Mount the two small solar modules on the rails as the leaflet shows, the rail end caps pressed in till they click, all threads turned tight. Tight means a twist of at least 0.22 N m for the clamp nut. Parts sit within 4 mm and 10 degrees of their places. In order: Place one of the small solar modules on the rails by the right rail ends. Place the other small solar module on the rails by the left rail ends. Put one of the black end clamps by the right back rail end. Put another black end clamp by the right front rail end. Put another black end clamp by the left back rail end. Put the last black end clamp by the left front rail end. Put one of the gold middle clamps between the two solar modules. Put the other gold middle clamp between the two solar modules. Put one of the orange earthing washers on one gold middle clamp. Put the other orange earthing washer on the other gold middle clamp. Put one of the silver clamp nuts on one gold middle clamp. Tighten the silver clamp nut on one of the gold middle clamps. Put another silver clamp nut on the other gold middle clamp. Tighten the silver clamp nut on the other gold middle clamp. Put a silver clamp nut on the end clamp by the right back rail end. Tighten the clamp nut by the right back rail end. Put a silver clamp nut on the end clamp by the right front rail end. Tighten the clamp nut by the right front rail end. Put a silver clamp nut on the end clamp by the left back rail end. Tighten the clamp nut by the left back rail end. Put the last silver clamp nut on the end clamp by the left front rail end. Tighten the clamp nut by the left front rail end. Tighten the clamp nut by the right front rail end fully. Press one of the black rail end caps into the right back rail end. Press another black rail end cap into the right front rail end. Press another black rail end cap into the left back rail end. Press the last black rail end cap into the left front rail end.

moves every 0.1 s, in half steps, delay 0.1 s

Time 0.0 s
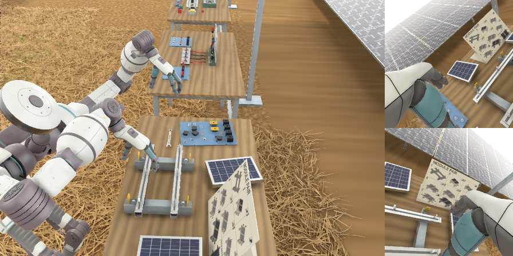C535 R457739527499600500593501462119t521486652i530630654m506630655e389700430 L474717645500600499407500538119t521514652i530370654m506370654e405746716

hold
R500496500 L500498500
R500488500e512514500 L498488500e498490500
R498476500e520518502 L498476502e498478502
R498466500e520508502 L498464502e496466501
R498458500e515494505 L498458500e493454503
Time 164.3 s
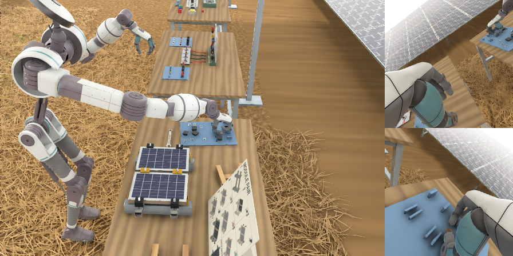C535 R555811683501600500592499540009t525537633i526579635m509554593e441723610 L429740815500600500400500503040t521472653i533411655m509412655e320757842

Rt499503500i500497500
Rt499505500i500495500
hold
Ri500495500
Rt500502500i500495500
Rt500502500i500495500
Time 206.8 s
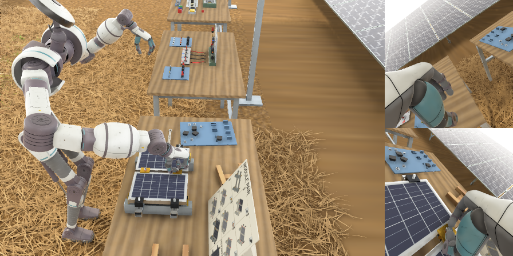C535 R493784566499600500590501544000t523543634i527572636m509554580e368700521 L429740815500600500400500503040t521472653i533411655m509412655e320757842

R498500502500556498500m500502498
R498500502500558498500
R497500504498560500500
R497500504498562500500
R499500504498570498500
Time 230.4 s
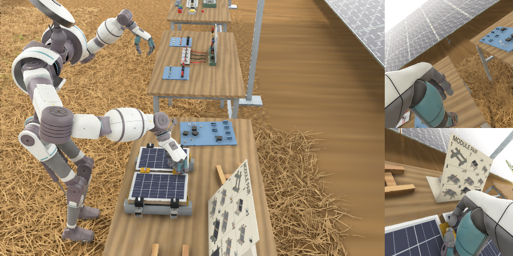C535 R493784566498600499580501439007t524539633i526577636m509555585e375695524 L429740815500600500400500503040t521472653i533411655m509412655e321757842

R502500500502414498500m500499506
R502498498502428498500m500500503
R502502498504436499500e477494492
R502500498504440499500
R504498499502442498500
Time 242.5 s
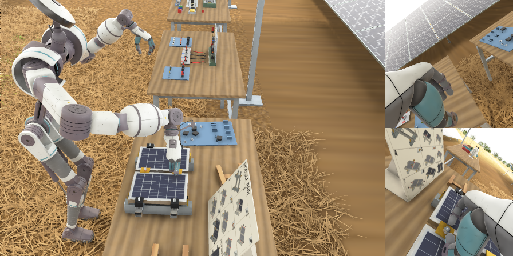C535 R491784566500600500500500400014t523534634i527581636m509555585e397697536 L429740815500600500400500503040t521472653i533411655m509412655e321757842

Rm500499506
Rm500499505
Rm500500503
hold
hold
R500494500m500500501
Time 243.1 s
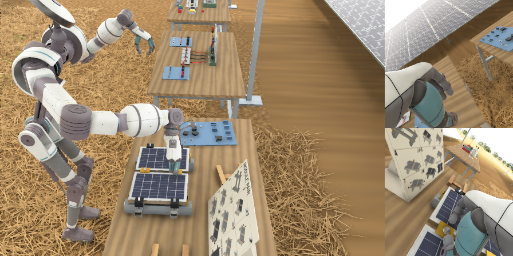C535 R491784566500600500500500400016t524532634i526583635m509555592e397697536 L429740815500600500400500503040t521472653i533411655m509412655e321757842

R500484502500498500500
R502466511500492500500
R502454525500484500500t500502500i500498500
R505450552500470500500t501502499i500498499e498474500
R509458577500458500500t501507497i501493497m500500497e505474505
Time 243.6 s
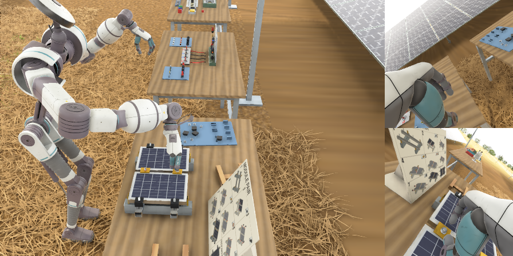C535 R491777570500600500509500400015t524533634i526582635m509555593e396695535 L429740815500600500400500503040t521472653i533411655m509412655e321757842

R511474597500450500500t500502500i500498500m499500500e514482511
R513492608500446500500t500503499i500497499m500500499e521492516
R514498614500446500500t500507498i501493498m500500497e525496519
R514496616500446498500t500499501i500502501m500500501e528494523
R512500614502446500500i499504502e528496523
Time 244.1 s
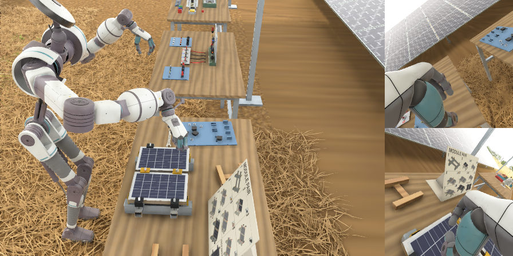C535 R494772596500600499552500415004t525541631i527575633m509555590e400691539 L430740815500600500400500503040t521472653i533411655m509412655e321757842

R514500614502446500500e530496526
R514504614502446500500e532500528
R514510614502446498500e533502530
R512522612502446498500e535508533
R513530610502446498500e534512535
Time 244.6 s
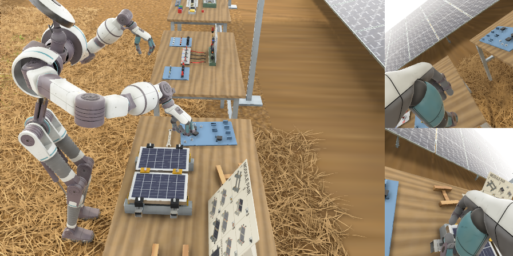C535 R498774629499600499589500454011t524536634i526580635m508554593e411691548 L429740815500600500400500503040t521472653i533411655m509412655e321757842

R515534610502446498500e536516537
R515538608502446500500e536518539
R513542608502446500500e537520543
R515536608502446498500e537516545
R511542608502446500500e538520550
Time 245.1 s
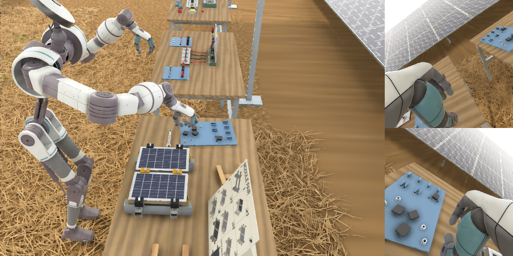C535 R501783657500600499600500501011t524536634i526580635m508554593e421694560 L429740815500600500400500503040t521472653i533411655m509412655e321757842

R513540608502446500500e539520554
R515536610504446499500e540516560
R513540610504446499500e539518564
R513540608502446500500e540516570
R513538606502448500500e541514578
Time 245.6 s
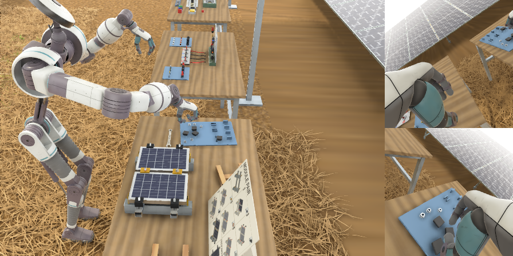C535 R504792683500600499590501544011t524536634i526580635m508554593e430697572 L429740815500600500400500503040t521472653i533411655m509412655e321757842

R514540594502454500500e536514573
R510538577502464498500e527514564
R506532548502476498500
R504520523
R503512505502496500500
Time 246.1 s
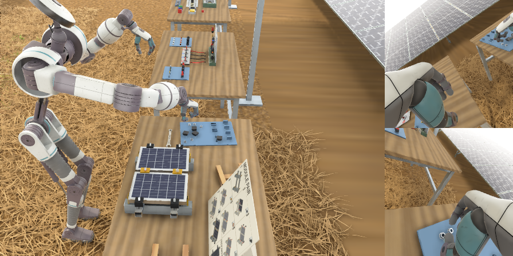C535 R506802702500600499571500571011t524536634i526580635m508554593e438701591 L430740815500600500400500503040t521472653i533411655m509412655e321757842

hold
hold
hold
hold
hold
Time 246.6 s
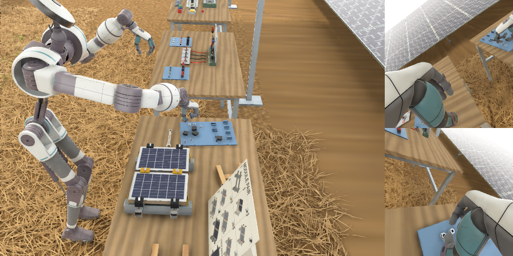C535 R506802702500600500570500571011t524536634i526580635m508554593e438702591 L429740815500600500400500503040t521472653i533411655m509412655e321757842

R500510500
R500520498
R500528498
R502530498
R500530500
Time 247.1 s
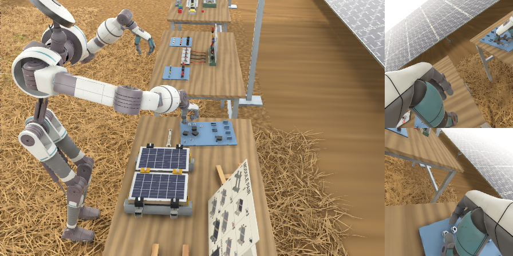C535 R506807702500600500570500571011t524536634i526580635m508554593e438705592 L429740815500600500400500503040t521472653i533411655m509412655e321757842

R500526500
R500520500
R500516500e501504504
hold
hold
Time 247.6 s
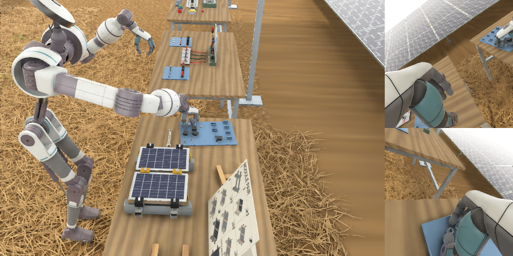C535 R506812702500600500570500571011t525536634i526580635m508554593e439707593 L429740815500600500400500503040t521472653i533411655m509412655e321757842

hold
Rt499505500i500497501
Rt500507500i501496501
Ri501495501
R498506498i500495500
Ri500495500
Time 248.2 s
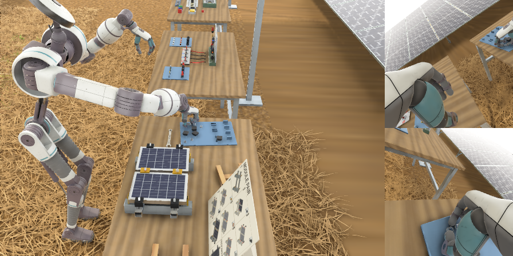C535 R507812703500600500570500571003t525543634i527576635m508554593e439707593 L429740815500600500400500503040t521472653i533411655m509412655e321757842

Rt500502500i501495500
Rt500503499i501495500
Rt500500499i500499499
Rt500502498i500497498m500500496
hold
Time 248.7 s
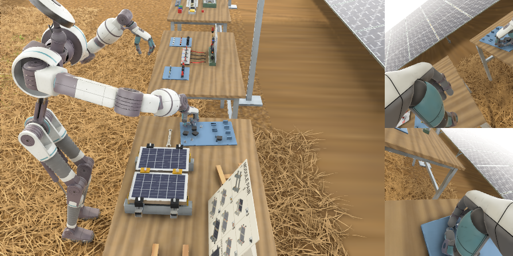C535 R507812702500600500570500571001t524543633i527574635m508555592e439708593 L429740815500600500400500503040t521472653i533411655m509412655e321757842

Rt500503499m500500496
Rm500500496
Rm500500496
Rm500500496
Rm500500496
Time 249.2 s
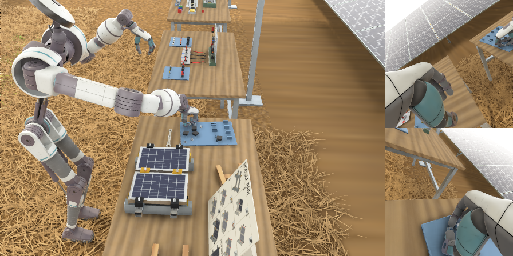C535 R507812702500600500570500571001t524543633i527574635m508555585e439707593 L429740815500600500400500503040t521472653i533411655m509412655e321757842

R498500498t501504498i501495499m500500496
R498494498t501505498m500500496
R500484498i501495498m500501497
R500468500i501494498
R496460491500494500500
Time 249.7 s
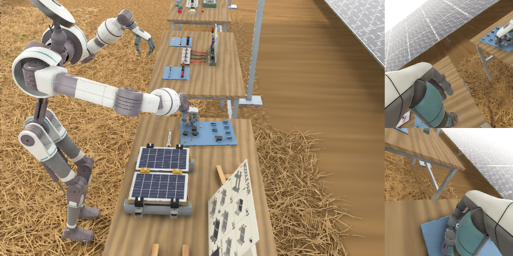C535 R507808702500600500570500571001t525543633i527573635m509556579e438706591 L430740815500600500400500503040t521472653i533411655m509412655e321757842

R490456476500486500500m500500499
R484460454500476500500e483460456
R475464437500464502500
R471466422500458502500
R468466417500454502500e453540410
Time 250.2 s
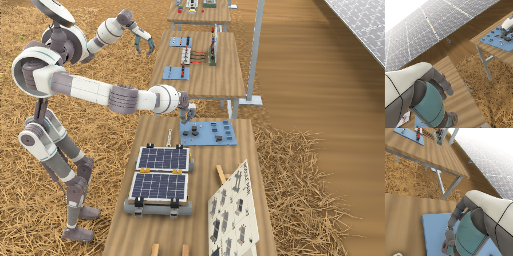C535 R502798690500600500551500586001t525543633i527573636m509556579e433698579 L429740815500600500400500503040t521472653i533411655m509412655e320757842

R467466413500452502500e449554413
R466468406500448502500e451544424
R466460405502446502500e454524437
R461464403499444504500e459518446
R462460404500444502500e463508455
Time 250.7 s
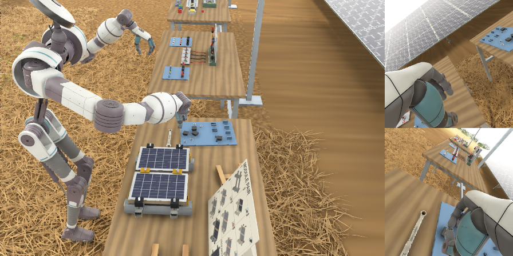C535 R493789666501600500507500600001t525543633i527573636m509556579e420707559 L429740815500600500400500503040t521472653i533411655m509412655e321758842

R463462402499444504500e468502462
R463464402499444504500e473496469
R463464402497444504500e476490473
R465462402498446502500e478486476
R463464402497446504500e480484478
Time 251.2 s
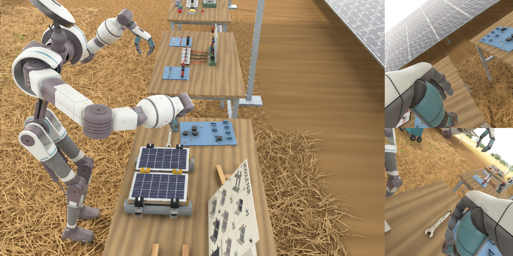C535 R484780643501600500463500593001t525543633i527573636m509556579e413706551 L430740815500600500400500503040t521472653i533411655m509412655e321757842

R463466400497444504500e481484480
R464474398497444504500e481486480
R462482398497444504500e481484480
R462492396495444503500e479478480
R462496396496444501500e476478477
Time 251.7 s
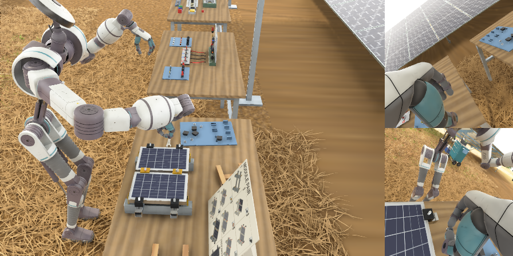C535 R473773614501600501420500561001t525543633i527573636m509556579e405701543 L429740815500600500400500503040t521472653i533411655m509412655e321757842

R460500395496444501500e470486474
R460502395498446502500e468492474
R462500394498446502500e466490474
R460502395496444501500e463492471
R460506397496444501500e459496470
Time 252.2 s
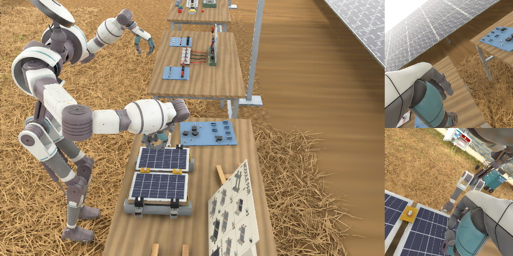C535 R464773590501600502402501521001t525543633i527573636m509556579e398699537 L429740815500600500400500503040t521472653i533411655m509412655e321757842

R463508400496446501500e455496469
R469518415496454501500e463498477
R475532435496462501500
R487532461496474501500
R493528481496486501500
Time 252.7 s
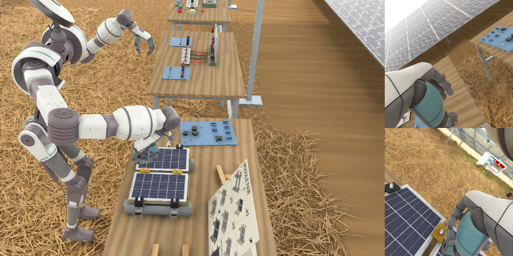C535 R456777569500600501402501480001t525543633i527573636m509556579e387699530 L429740815500600500400500503040t521472653i533411655m509412655e320757842

R499516494
hold
R500500500
hold
hold
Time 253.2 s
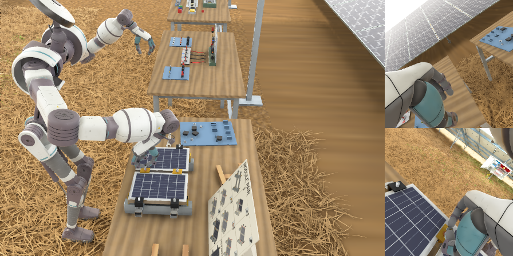C535 R455780568500600500403500476001t525543633i527573636m509556579e386700529 L429740815500600500400500503040t521472653i533411655m509412655e321757842

R500502500
hold
R500504502
R499506504
R500510502
R500510502t501505498i501494496
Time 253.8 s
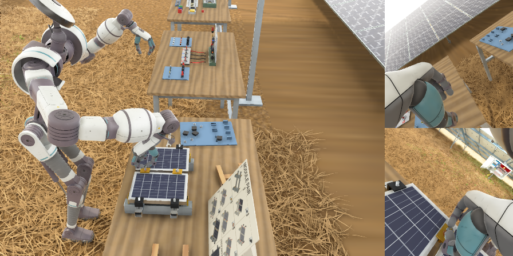C535 R455781568500600499403500476001t525543633i527573636m509556579e387700530 L429740815500600500400500503040t521472653i533411655m509412655e321757842

R500512500
R500514500
R500514500
R500510500
hold
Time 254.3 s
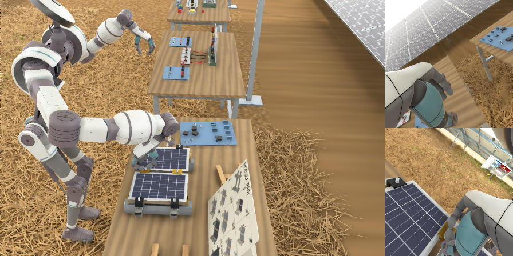C535 R455784568500600499403500476002t525543633i527573635m509556579e387701530 L429740815500600500400500503040t521472653i533411655m509412655e321757842

hold
R500502500502516500500t501507498i501493497
R500500500502536500500t501510496i501490495
R500500500500566500500i502490495e485500491
R502502500500592500500
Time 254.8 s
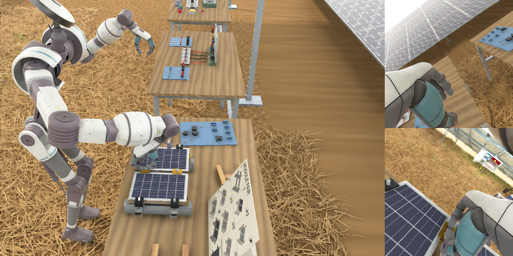C535 R455784568500600500400500493002t525542634i527573635m509556579e386702529 L429740815500600500400500503040t521472653i533411655m509412655e321757842

R502502500500606500500t502511495
R502500498502610498500e446504472
R502500498502610498500
R500500498502610498500
R500500498502610498500e409494463
